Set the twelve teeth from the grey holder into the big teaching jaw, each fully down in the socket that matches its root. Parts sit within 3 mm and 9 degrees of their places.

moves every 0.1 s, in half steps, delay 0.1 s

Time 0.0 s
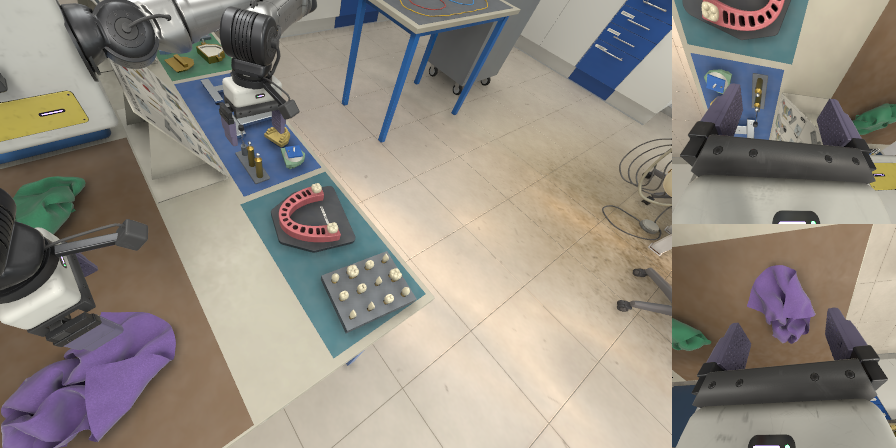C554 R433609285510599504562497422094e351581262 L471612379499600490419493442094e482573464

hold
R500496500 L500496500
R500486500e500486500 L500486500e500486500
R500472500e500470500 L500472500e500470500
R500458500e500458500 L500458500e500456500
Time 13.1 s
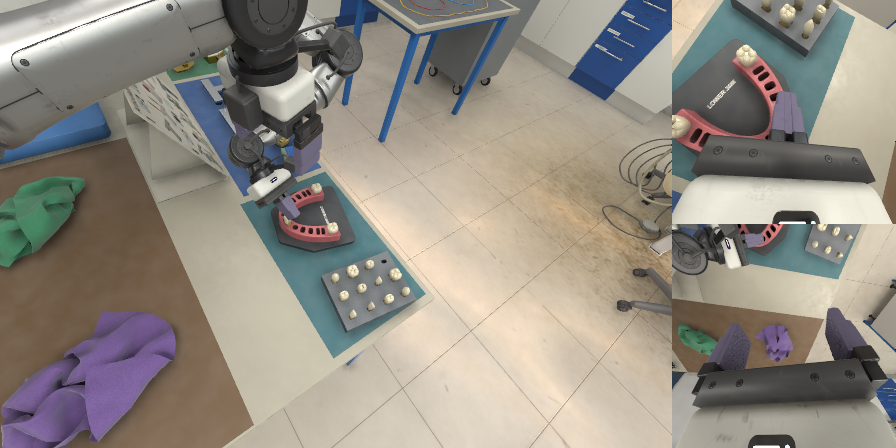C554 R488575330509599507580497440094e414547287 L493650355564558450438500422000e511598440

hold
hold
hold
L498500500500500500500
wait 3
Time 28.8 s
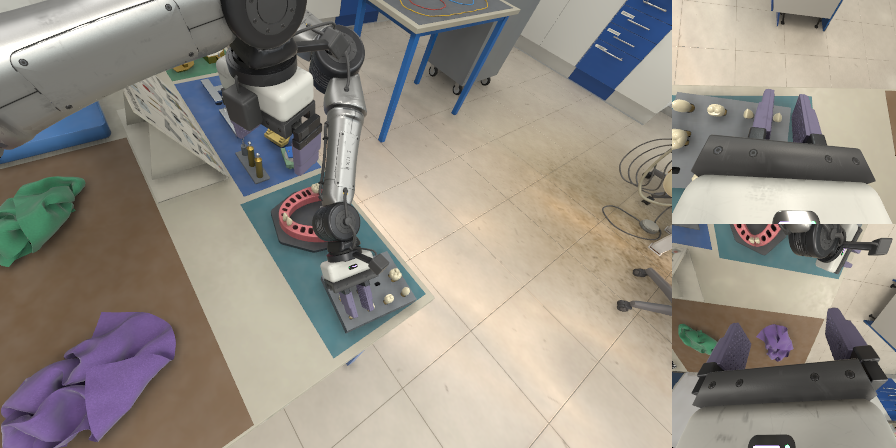C554 R488575330509599506580497440094e414547287 L530651300535558427410500457025e508584405

hold
L500502500
hold
hold
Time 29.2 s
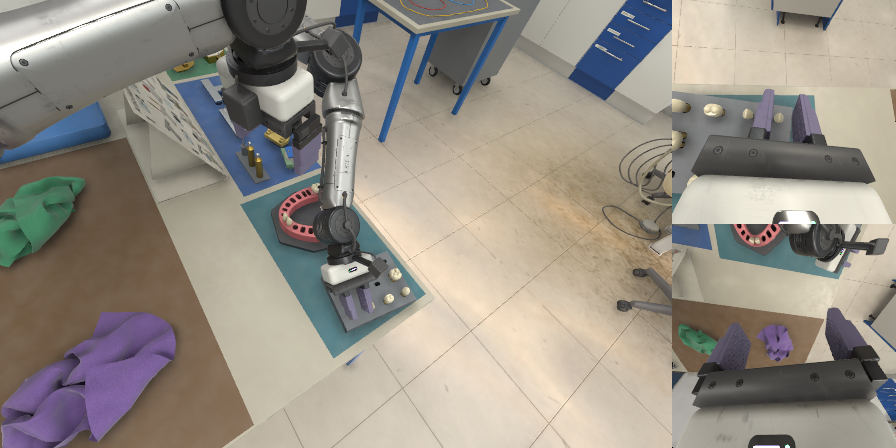C554 R488575330509599507580497440094e414547287 L530652300535558427410500457025e507585405

hold
L500514502
L500528502502500500500
L500536500
L500532498500500500475
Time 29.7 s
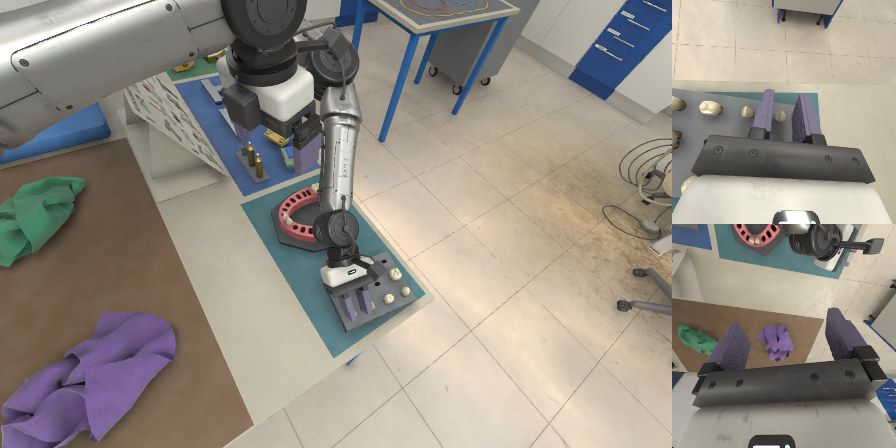C554 R488575330509599507580497440094e414547287 L531657300535559427410500457025e506587403

L500524500
L500514502
hold
hold
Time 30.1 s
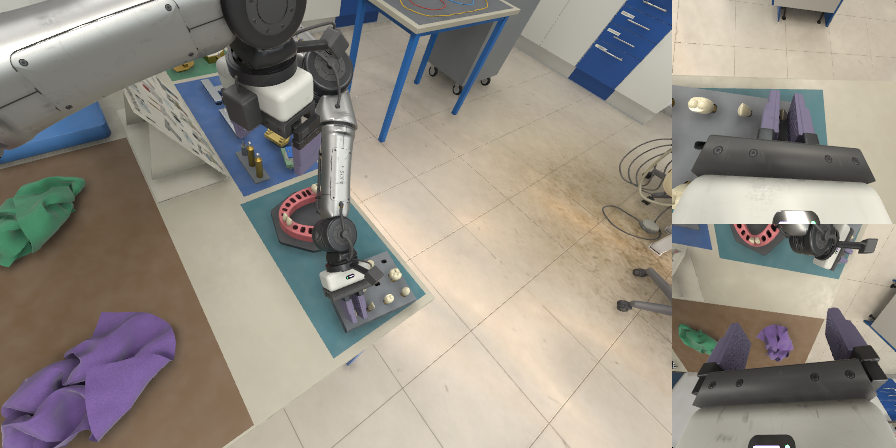C554 R488575330509599507580497440094e414547287 L531660300535559427410500457013e504590403

hold
L500478500
L498450500
L497420506500502500500
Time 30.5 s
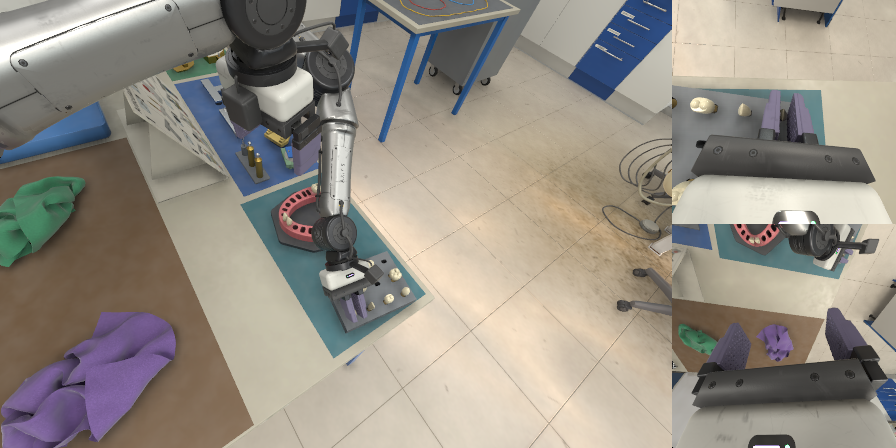C554 R487575330509599507580497440094e414547287 L530657300535559427410500457013e505589403

L488408518500504500500
L471420544500508500500
L454444568500510500500
L442474586500512500500
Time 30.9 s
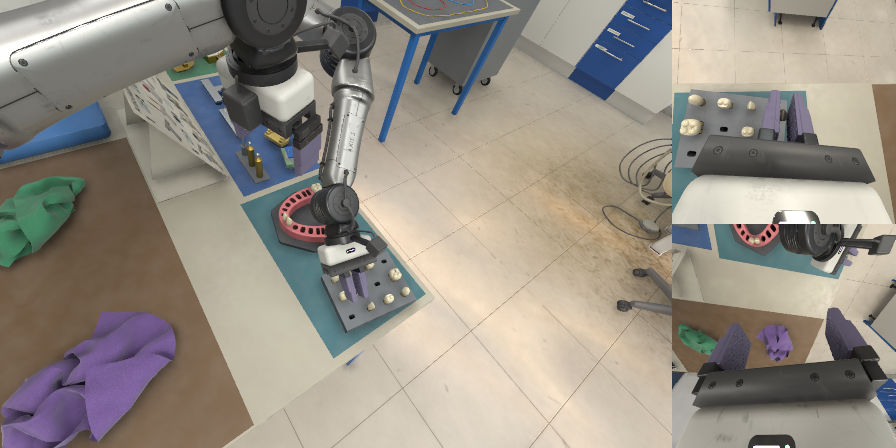C554 R488575330509599507580497440094e414547287 L525640308532559425408500461013e515575416

L436492590500514502500
L436500590500514502500
L436500590500514500500
L435502592500514500500
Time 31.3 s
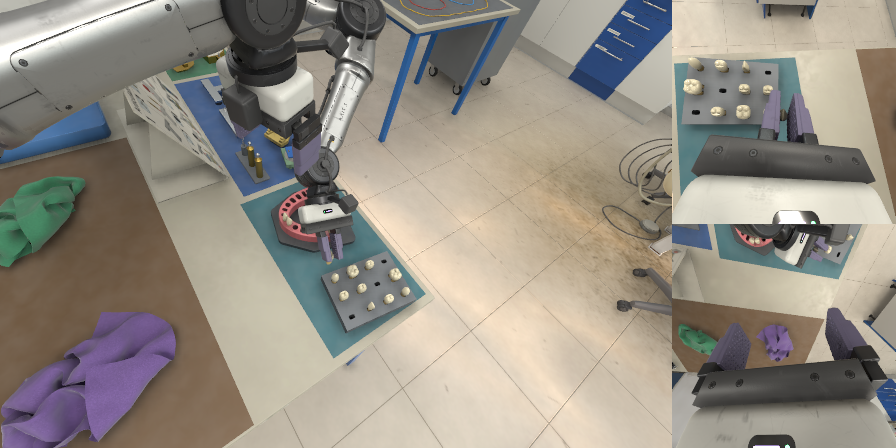C554 R488575330509599507580497440094e414547287 L511638327524559423405500470013e520575434

L435502592500514500500
L435502592500514500500
L434502590500514500500
L436506590500514502500
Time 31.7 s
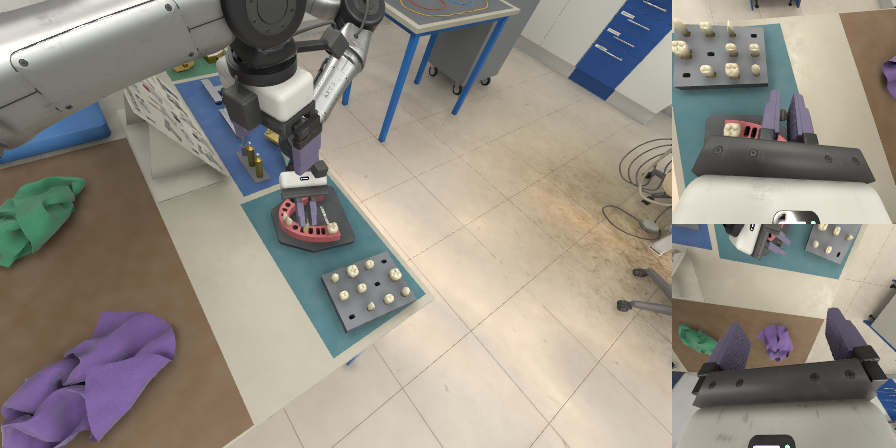C554 R488575330509599507580497440094e414547287 L498638346517559421402501479013e520576450

L438514588500512502500
L452532570500508500500
L467548546500506500500
L482548520
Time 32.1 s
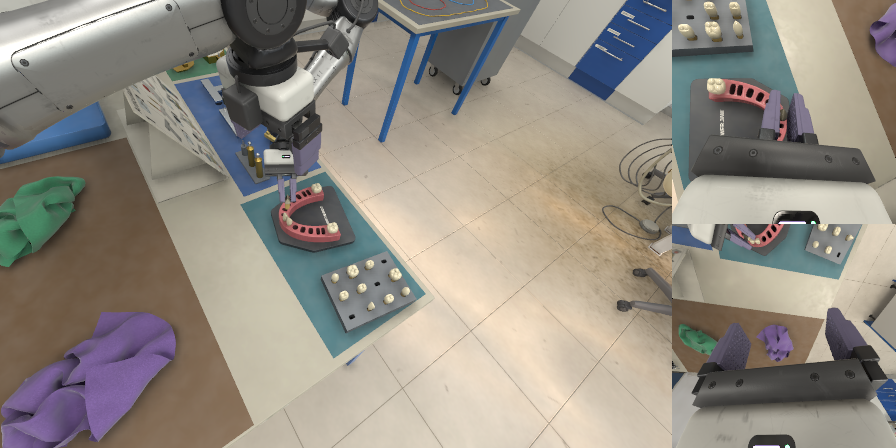C554 R488575330509599507580497440094e414547287 L488644361512559420401500486013e517581462

L495536507
L500520502
hold
L500502500
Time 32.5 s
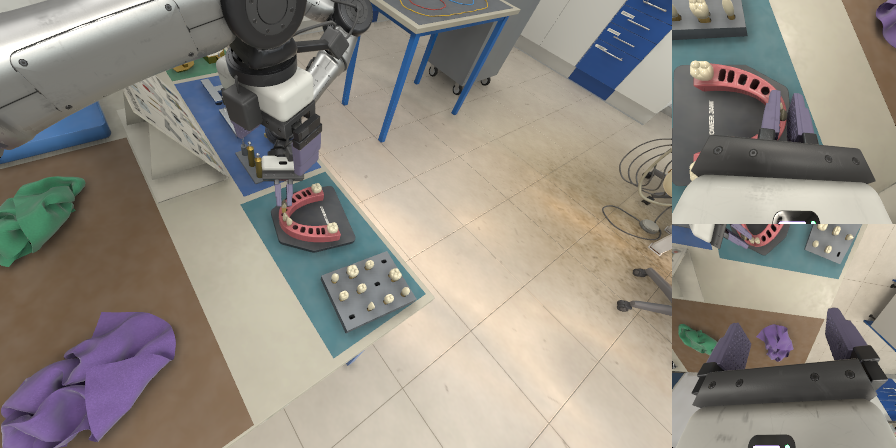C554 R488575330509599507580497440094e414547287 L487649362511559420401500486013e516584463

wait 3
L500502500
L502504500
L502508498
L500510500
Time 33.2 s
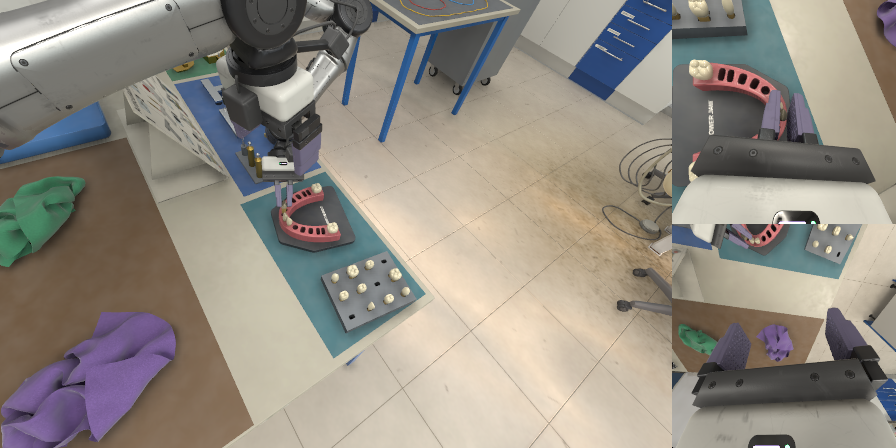C554 R488575330509599507580497440094e414547287 L487650362511559420401500486013e516585463

L498512500
L500512500
L500512500
L500512500
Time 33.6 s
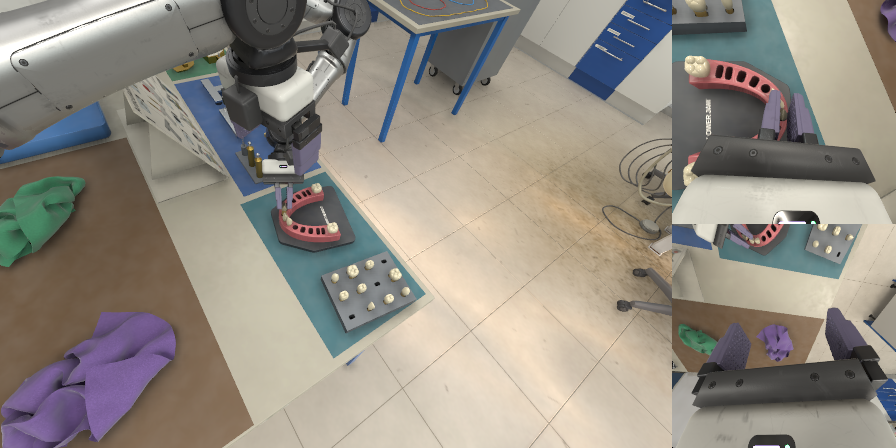C554 R488575330509599507580497440094e414547287 L487652362511559420401500486013e515586462

L500512500
L500512500
L500512500
L500512500
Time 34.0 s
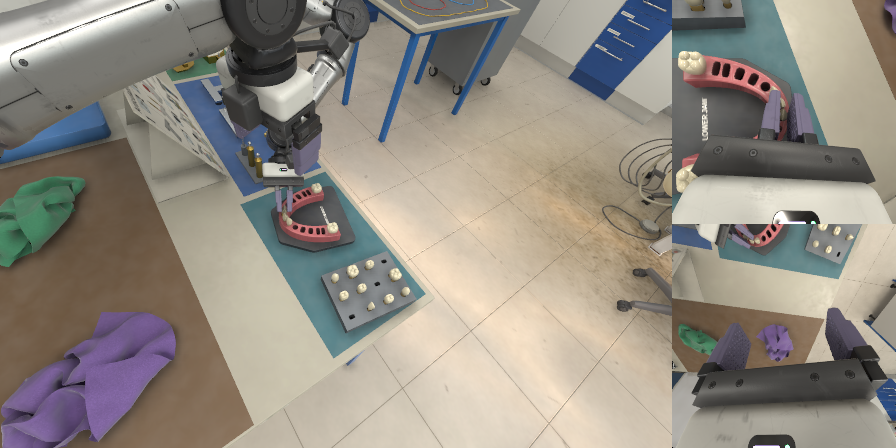C554 R488575330509599507580497440094e414547287 L487654361511559420401500486013e515587462

L500512500
L500508502500500500512
hold
hold
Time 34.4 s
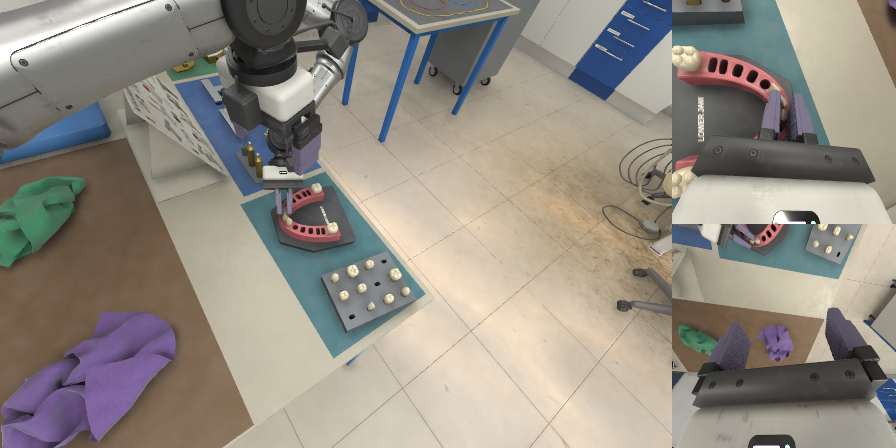C554 R488575330509599507580497440094e414547287 L487656361511559420401500486013e514589462

hold
hold
L500500498
hold
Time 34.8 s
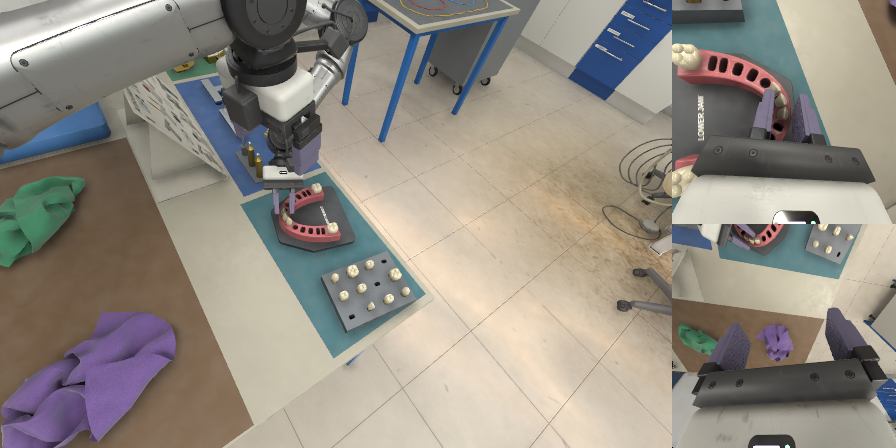C554 R488575330509599507580497440094e414547287 L487657362511559420401500486025e514589462

hold
hold
L500474500
L505450495
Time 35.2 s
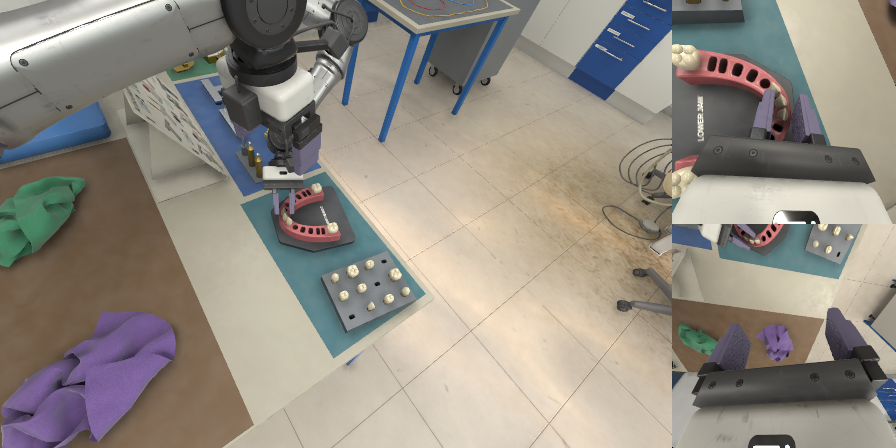C554 R488575330509599507580497440094e414547287 L487655361511559420401500486025e514588462

L527440475500496500500
L548448448500492500500
L566466426500490500500
L575486418500490500500
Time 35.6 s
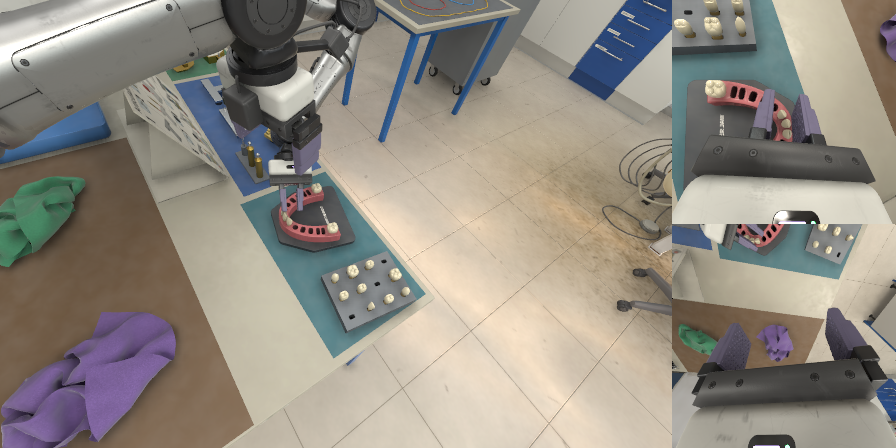C554 R488575330509599507580497440094e414547287 L496645352515559420402500482025e518580456

L577498418500488500500
L579500418500486500500
L579500416500486500500
L579498416500486500500
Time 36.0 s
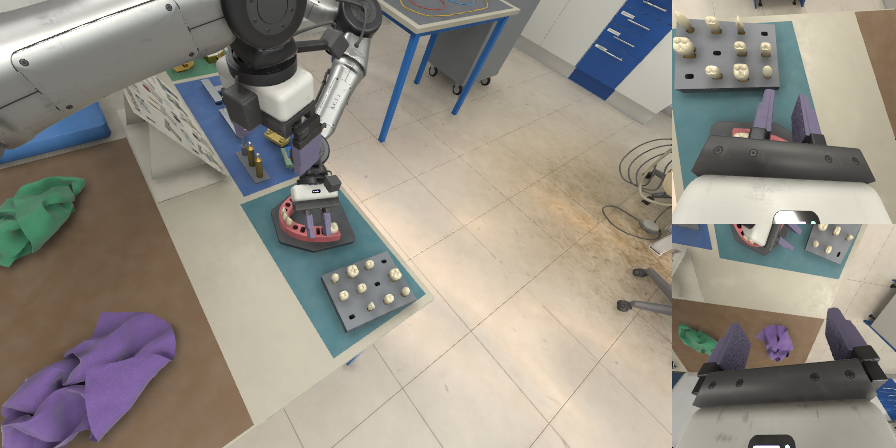C554 R488575330509599507580497440094e414547287 L512645335522559422404500473025e519579441

L579498416500484500500
L579500418500484498500
L577502418500486498500
L575506420500488500500
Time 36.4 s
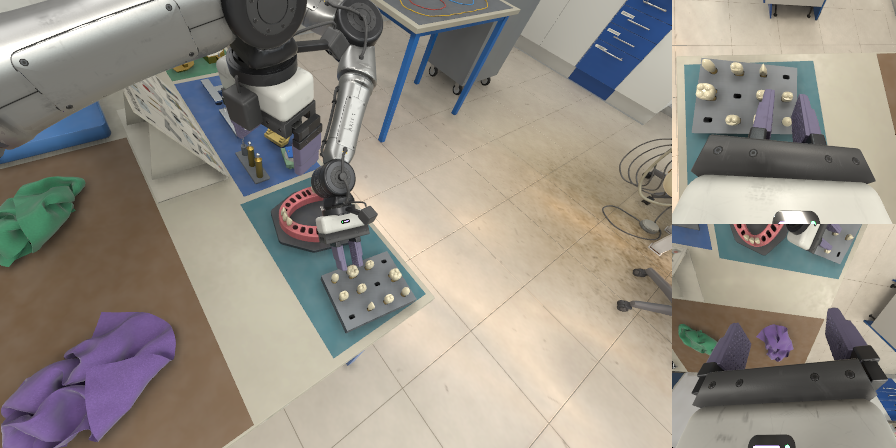C554 R488575330509599507580497440094e414547287 L529645318530559425407500463025e517577424

L568518429500490500500
L555532441500492500500
L532538466500494500500
L514534486
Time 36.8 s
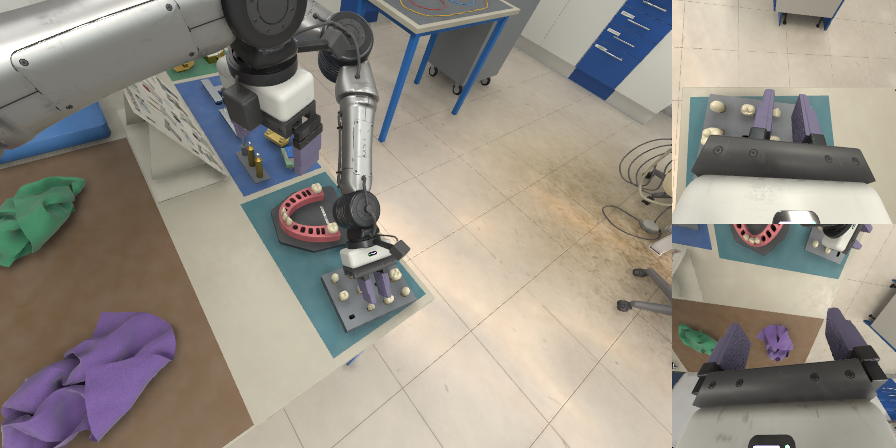C554 R488575330509599506580497440094e414547287 L540649305534559426409499458025e511580408

L504524500
hold
hold
hold
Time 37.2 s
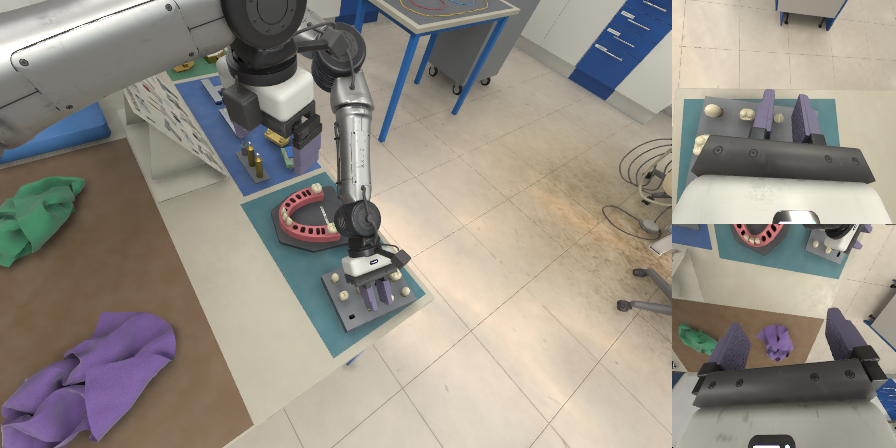C554 R488575330509599507580497440094e414547287 L541652305534559426410499457025e509582407

hold
hold
L500514500502498498500
L500528502
L498536502
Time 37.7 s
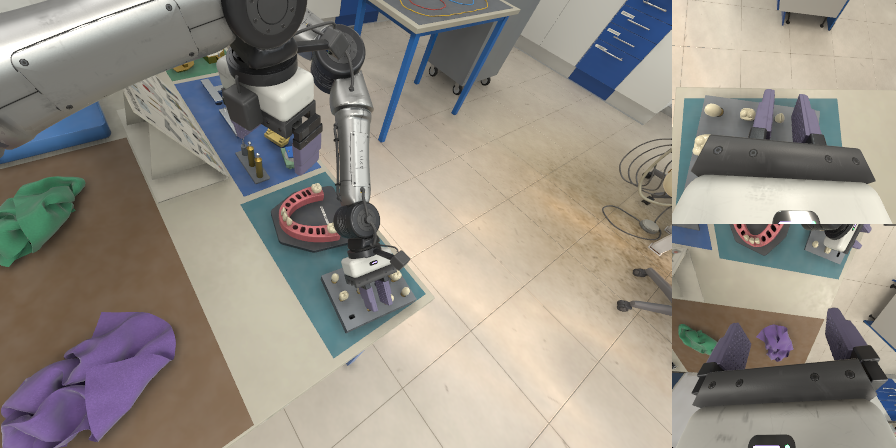C554 R488575330509599507580497440094e414547287 L541655305535559427410501457025e508584406

L498532500500500500475
L500522500
L500512500
L500506500
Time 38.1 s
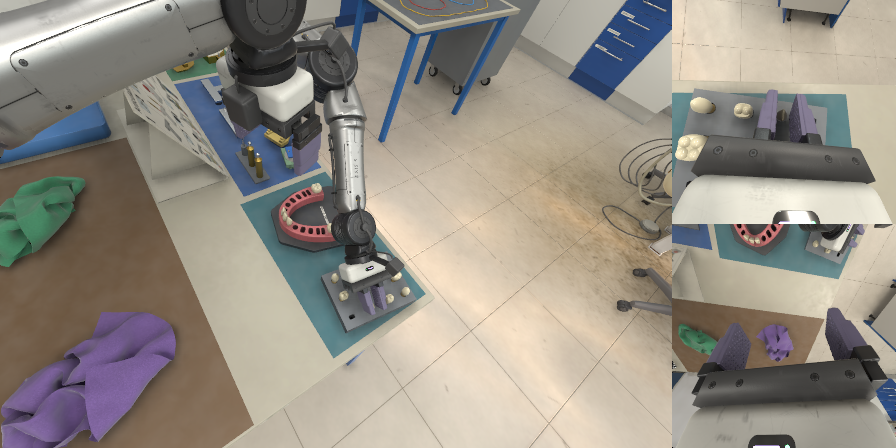C554 R488575330509599507580497440094e414547287 L541660305535559427410501457013e506588405

hold
hold
L500478500
L498450502500502502500
L491414511498506502500
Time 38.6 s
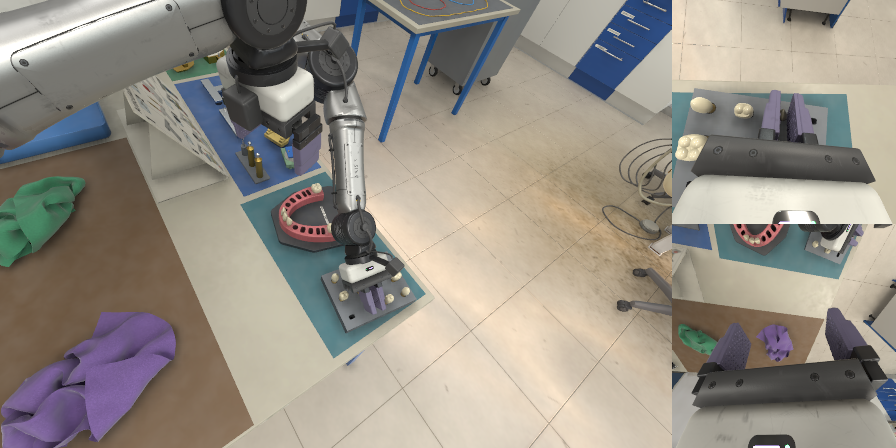C554 R487575330509599507580497440094e414547287 L541657305535559427410501457012e508584406

L477398527500512500500
L449418559500520500500
L424454586500526500500
L409482602500532502500
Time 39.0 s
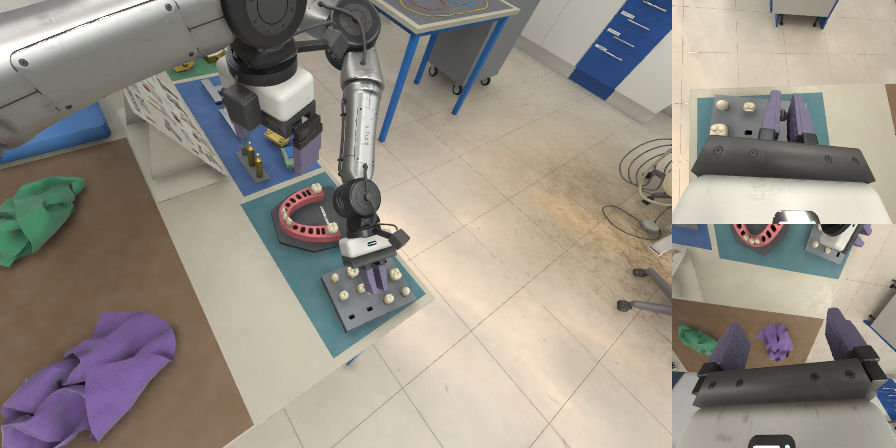C554 R488575330509599507580497440094e414547287 L533640313528559424406500466012e518571422

L406494602500534502500
L408500602500536500500
L406502604500536500500
L404502606500536502500
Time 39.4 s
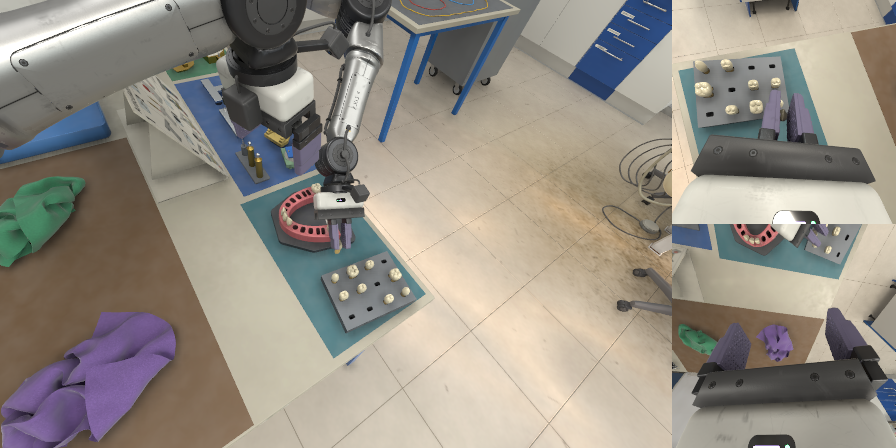C554 R488575330509599507580497440094e414547287 L514638334509559419401501489012e522568443

L404502606500536502500
L408504602500532500500
L411510597500528500500
L429532579500522502500
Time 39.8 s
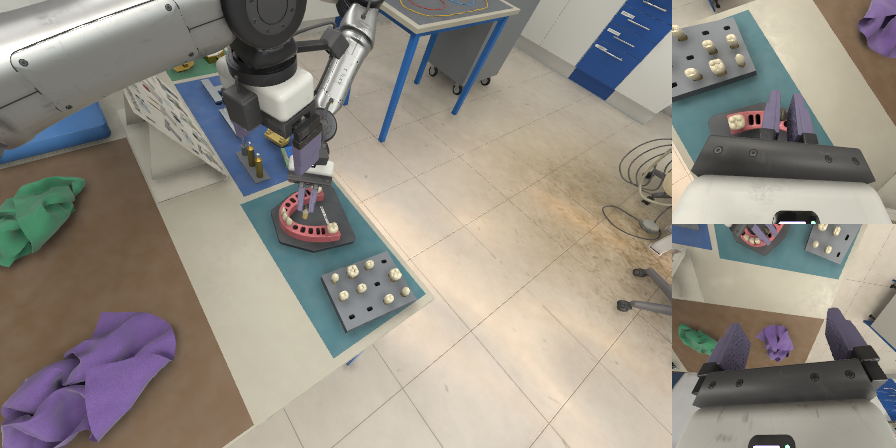C554 R488575330509599507580497440094e414547287 L495638356490559420401501512012e521568460

L452548554500514502500
L475550527500508500500
L491540509
L498522500
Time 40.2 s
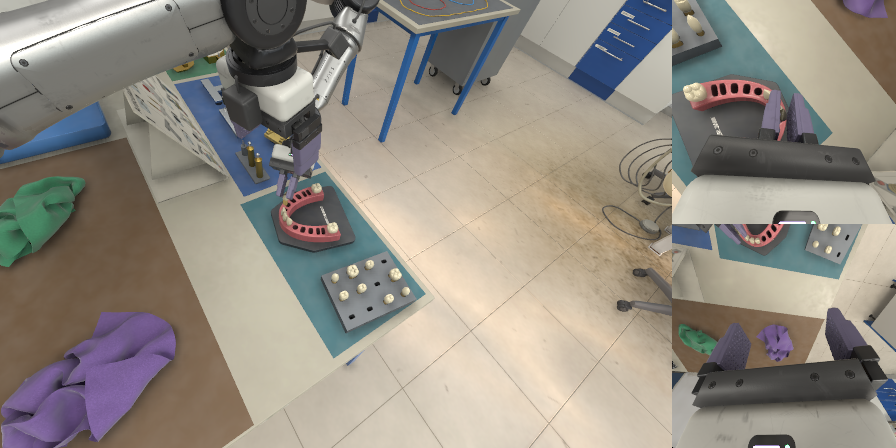C554 R488575330509599507580497440094e414547287 L486647365483559421402500521012e518575466

hold
hold
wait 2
L500502500
L502506500500500502500
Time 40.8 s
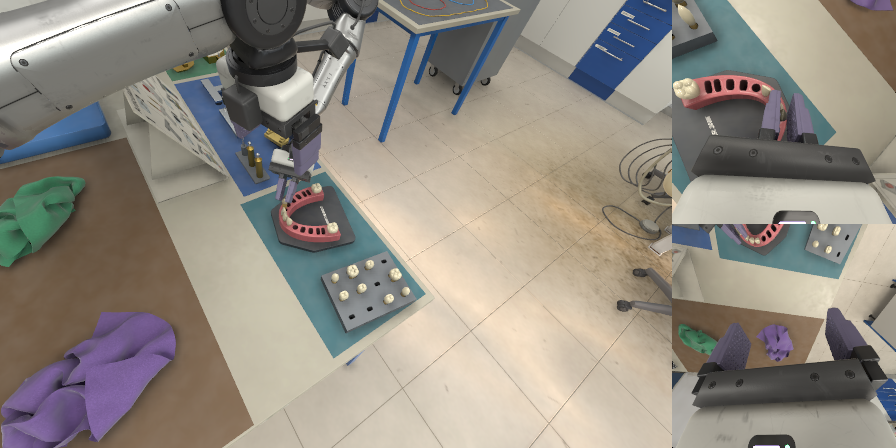C554 R488575330509599507580497440094e414547287 L486649365483559421402500521012e518576465

L502508502
L500510502
L500512500
L500512498
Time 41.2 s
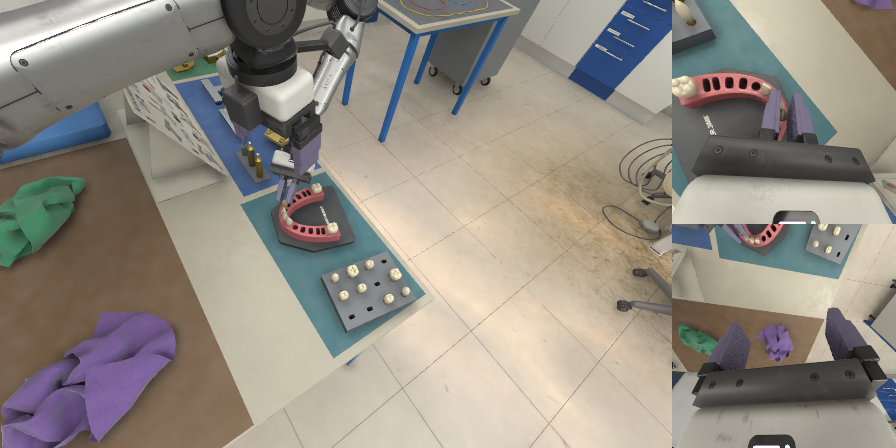C554 R488575330509599507580497440094e414547287 L486651366482559421402499521012e517578465

L500512500
L500512502
L500512500
L500512500
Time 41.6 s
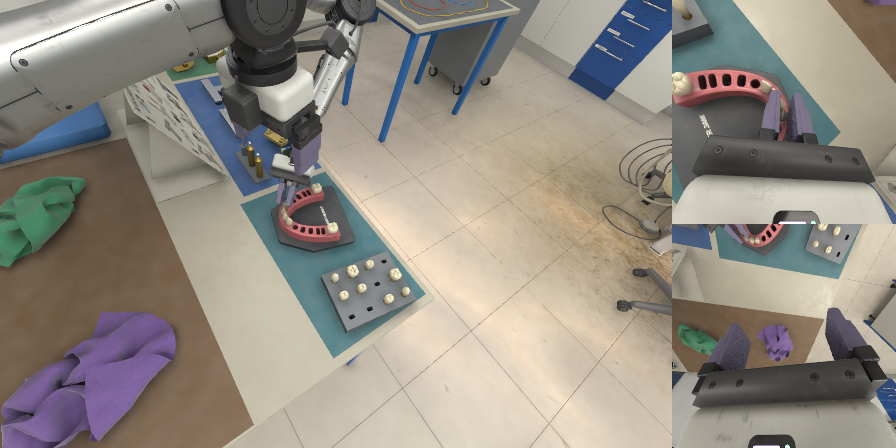C554 R488575330509599507580497440094e414547287 L486653365482559421402499521012e517580465

L500512500
L500512500
L500512500500500500513
L500508500
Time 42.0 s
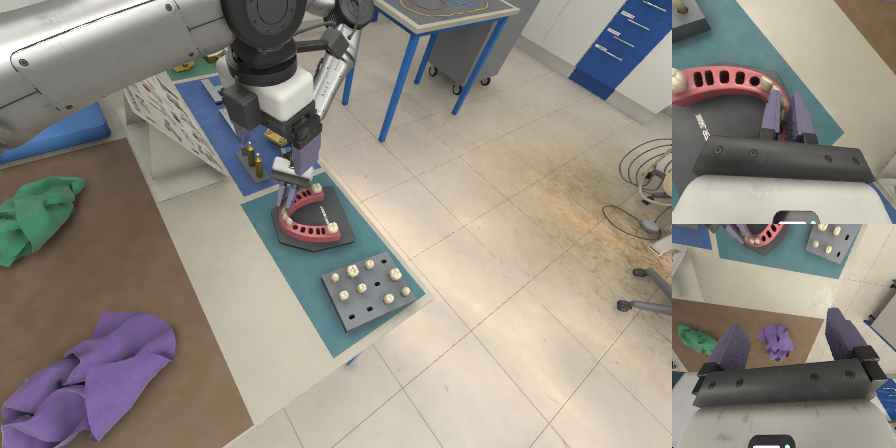C554 R488575330509599507580497440094e414547287 L486656365482559421402499521012e516582465

hold
hold
hold
hold
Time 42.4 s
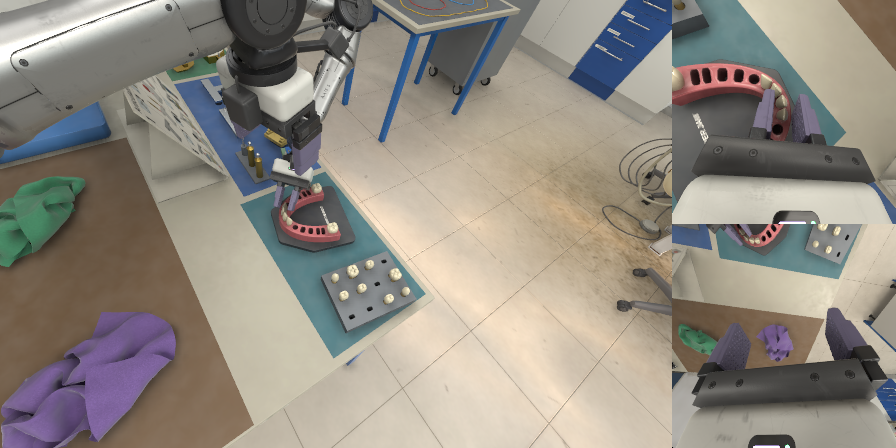C554 R488575330509599507580497440094e414547287 L486657365482559421402499521025e516582465

hold
hold
L500496500
L500478500500500500503
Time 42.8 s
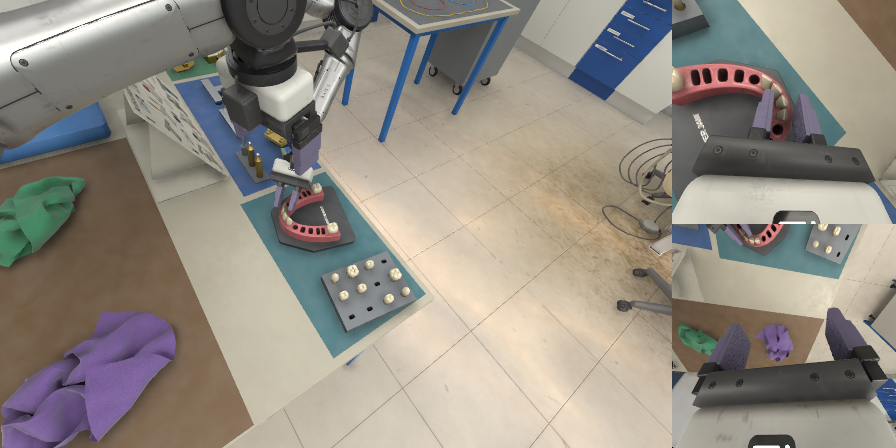C554 R488575330509599507580497440094e414547287 L486657365482559421402499521025e516582465

L503456496500498498500
L523444471500490500500e514464482
L543446442502480500500e516468462
L562466416502468500500e513488440
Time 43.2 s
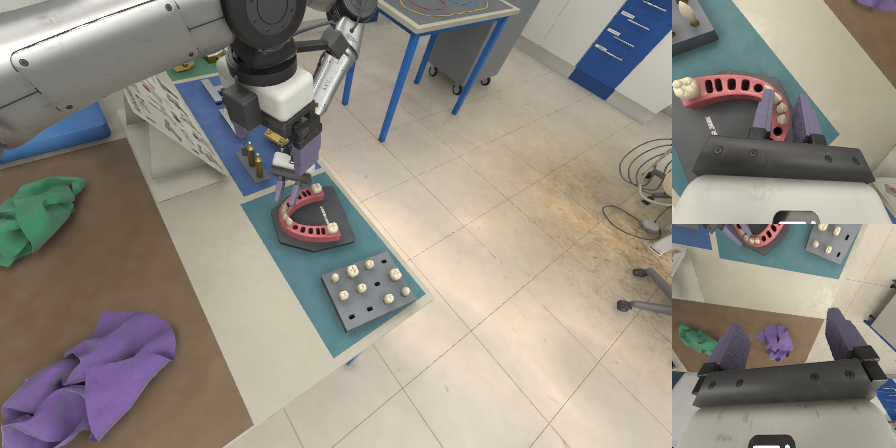C554 R488575330509599507580497440094e414547287 L489648362486559420401500517025e519575462

L571486403502460500500
L576498398502456500500
L576500398502454500500
L577502400502454500500
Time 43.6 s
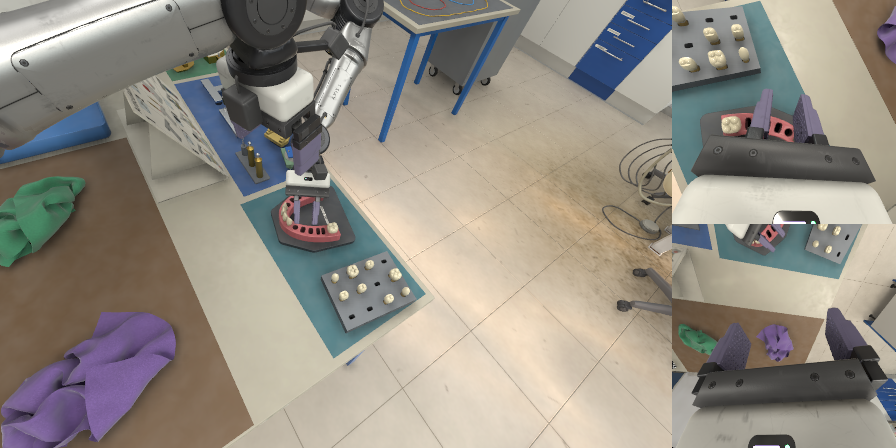C554 R488575330509599507580497440094e414547287 L504644342509560421401500488028e520577445

L571508405502458500500
L559520422500466500500
L543532442500474500500
L526538469500484500500
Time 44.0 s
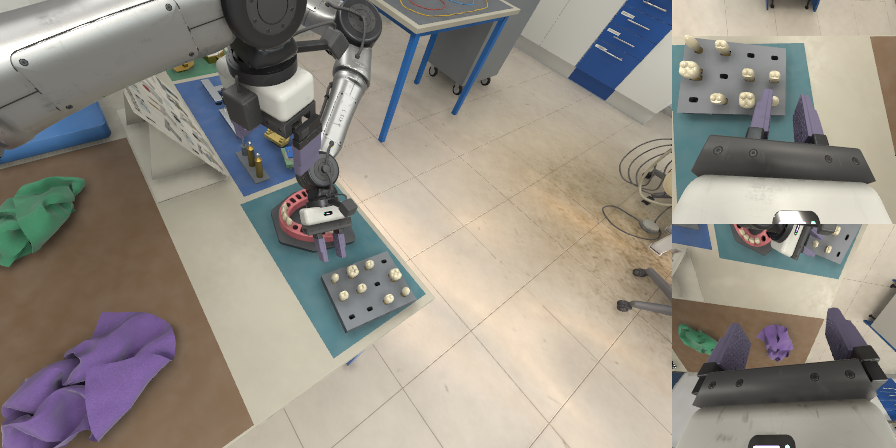C554 R488575330509599506580497440094e414547287 L518647324530561426408499462028e517582428

L510532487500492500500
L504520498
L500508500
hold
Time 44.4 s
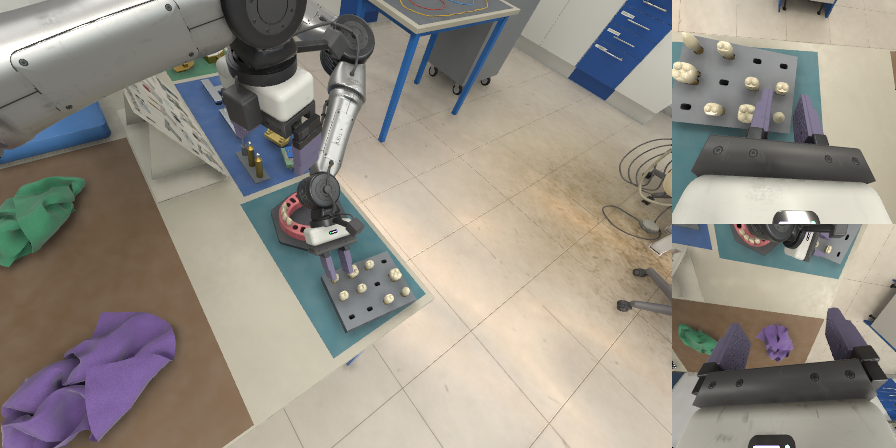C554 R488575330509599507580497440094e414547287 L521652321534561428410500457028e515585425

hold
hold
L500514502
L500526502502500498500
L500534500
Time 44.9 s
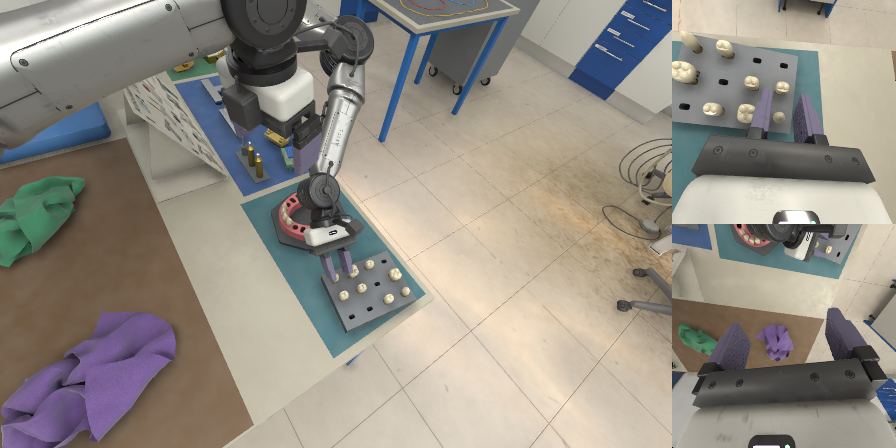C554 R488575330509599507580497440094e414547287 L521654321534561428410500457028e514587425

L500532500500500500472
L500524500
L500512500
L500506500
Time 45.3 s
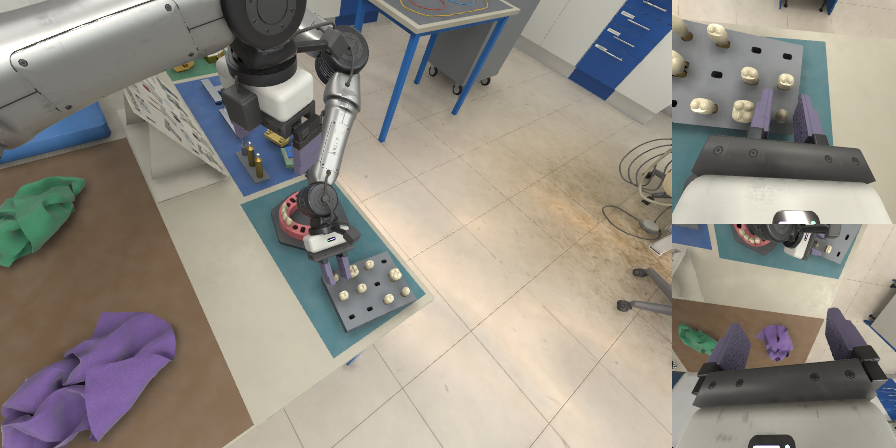C554 R488575330509599507580497440094e414547287 L521660321534561428410500457026e512590424

hold
hold
hold
L498478500
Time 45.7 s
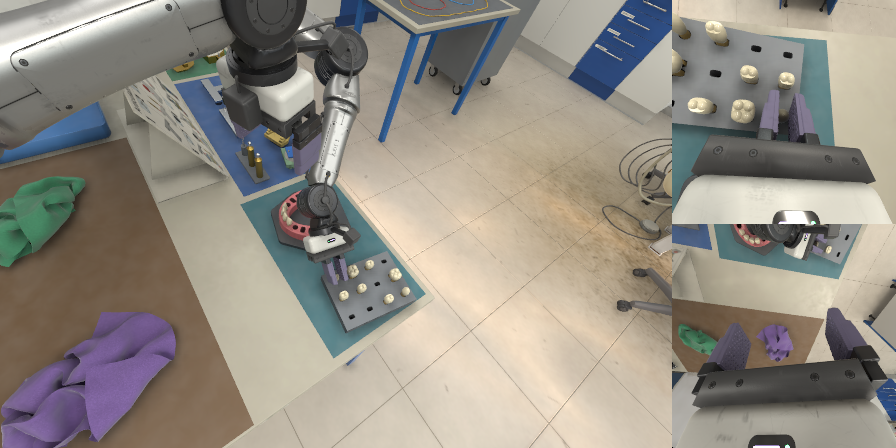C554 R488575330509599507580497440094e414547287 L521660321534561428410500457015e512591424

L498452502500502500500
L495418509500508500500
L488404522500518500500
L466416550500534502500
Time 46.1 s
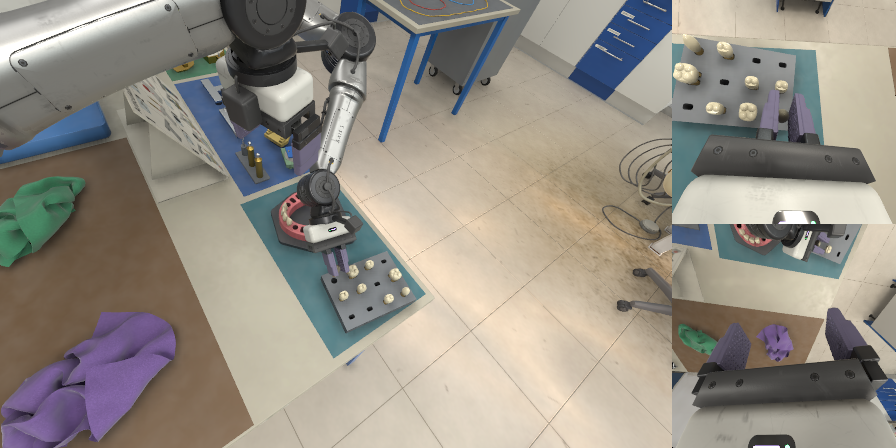C554 R488575330509599507580497440094e414547287 L519646323530561426407500463015e517580428

L445444579500548502500
L431474599500556500500
L426492606500560500500
L425500610500562502500
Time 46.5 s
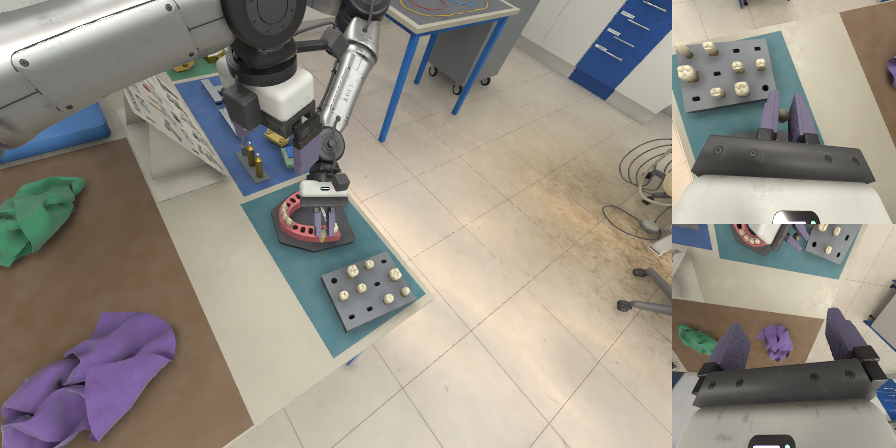C554 R488575330509599507580497440094e414547287 L506638341501561421400501499015e522568446

L425500610500562502500
L427506610500558502500
L432514603500552500500
L449532577500536500500
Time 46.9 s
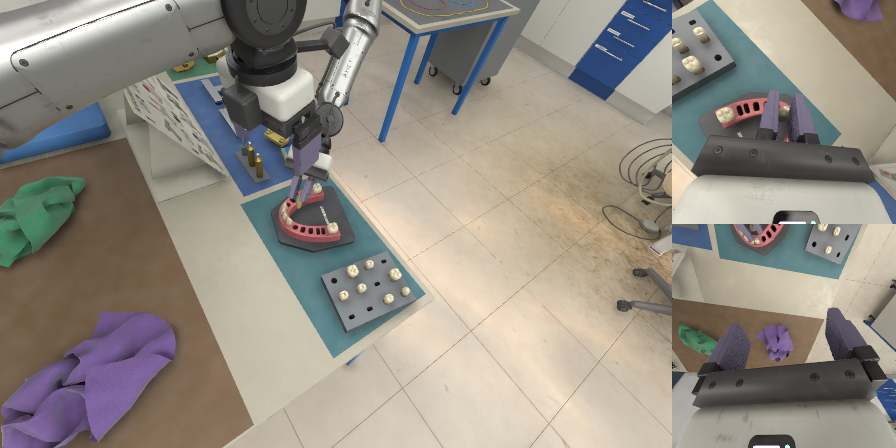C554 R488575330509599507580497440094e414547287 L491639363470561427408500538015e522559458

L469548546500522502500
L485550522
L495536507500504500500
L500518502
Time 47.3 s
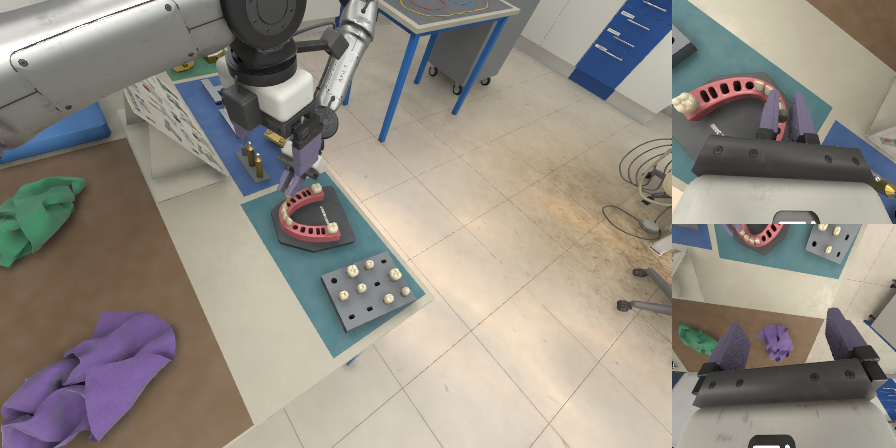C554 R488575330509599507580497440094e414547287 L487648370462561430412500547015e521565460

hold
hold
L500500500
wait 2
L500502500
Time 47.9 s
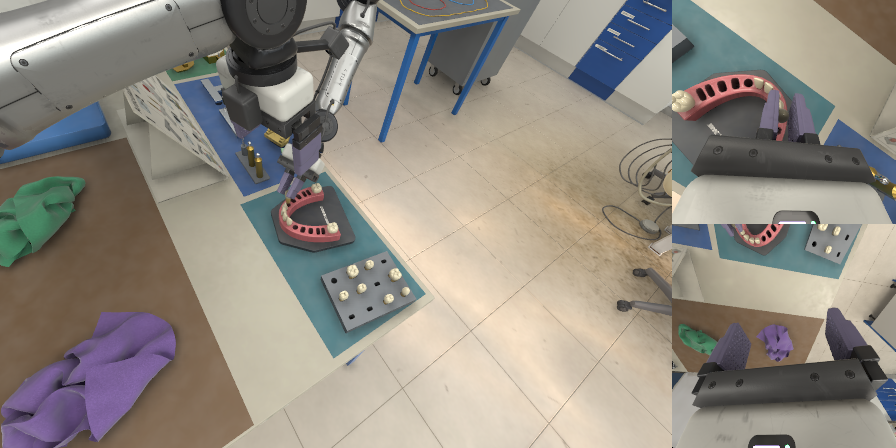C554 R488575330509599507580497440094e414547287 L487649370462561430412500547015e521566460

L500506500
L500510500
L500512500
L500512500
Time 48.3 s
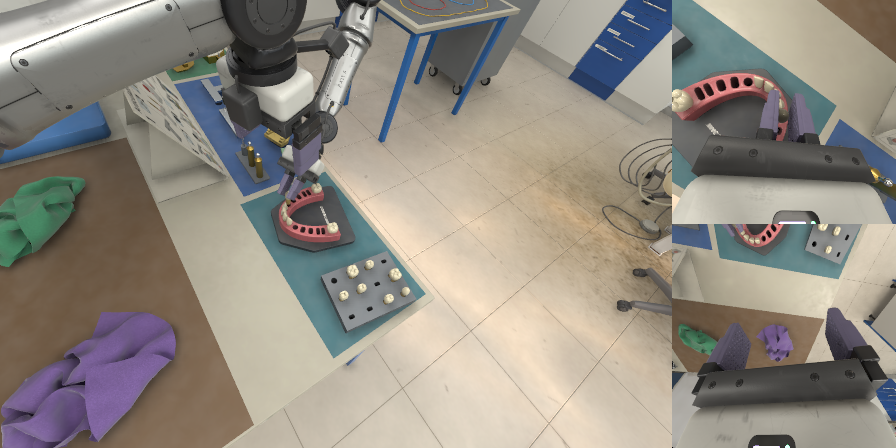C554 R488575330509599507580497440094e414547287 L487651370462561430412500547015e521567460

L500512500
L500512500
L500512500
L500512500
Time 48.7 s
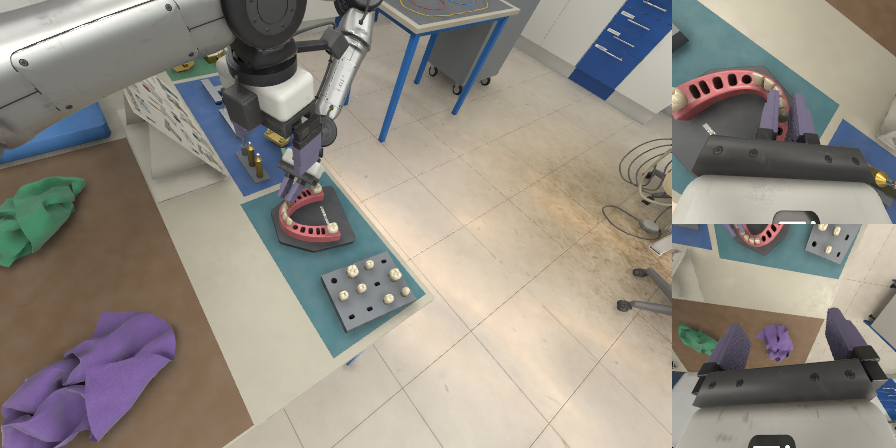C554 R488575330509599507580497440094e414547287 L487653370462561430412500547015e520569460

L500512500
L500512500
L500510500
L500512500
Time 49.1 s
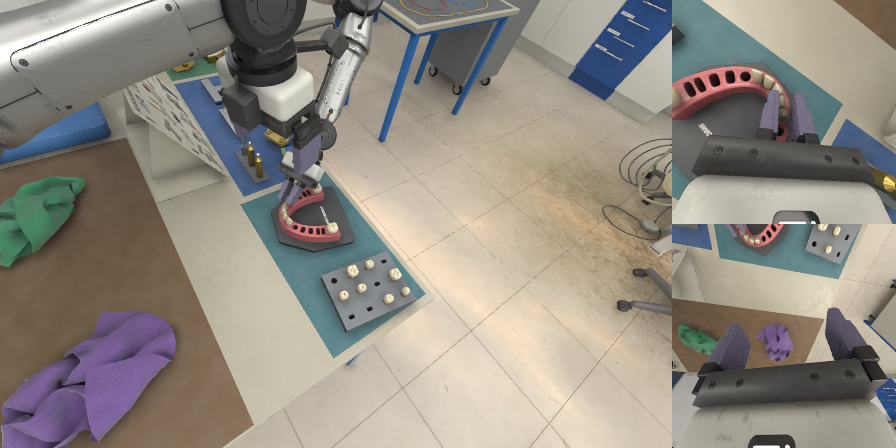C554 R488575330509599507580497440094e414547287 L487655370462561430412500547015e520571460

L500510500500500500513
L500506500
hold
hold
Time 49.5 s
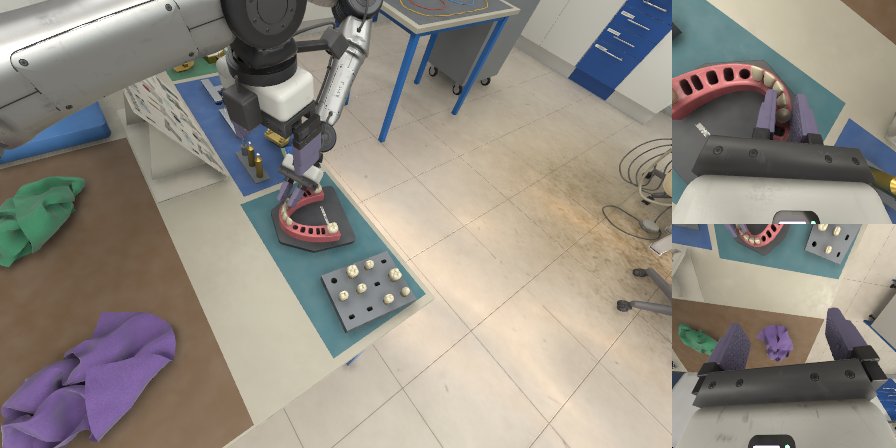C554 R488575330509599507580497440094e414547287 L487657370462561430412500547028e520573460

hold
hold
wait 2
L500478500500500500503
L504456498
